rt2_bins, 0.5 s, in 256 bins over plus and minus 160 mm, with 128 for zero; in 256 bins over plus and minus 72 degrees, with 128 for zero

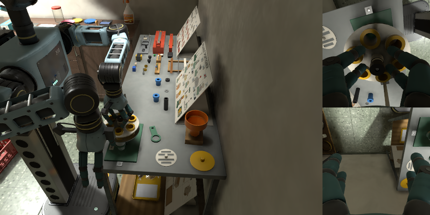R 404 -401 1147, 0 0 -100, 0 100 0, 112, tips 19 -66 131, 19 66 131, -19 66 131, -19 -66 131. L 379 -121 1031, -1 0 -100, -97 25 1, 35, tips 19 25 131, 19 -25 131, -19 -26 131, -19 26 131. Base. Camera 588 -749 1631, -5 77 -64, 100 6 0

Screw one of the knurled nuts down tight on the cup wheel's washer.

0 128 128 128 128 128 128 0 128 128 128 128 128 128 128 128 128 128 128 128 129 128 128 128 128 134 175 128 128 128 128 128 128 128 128 128 128 128 128 128 128 128
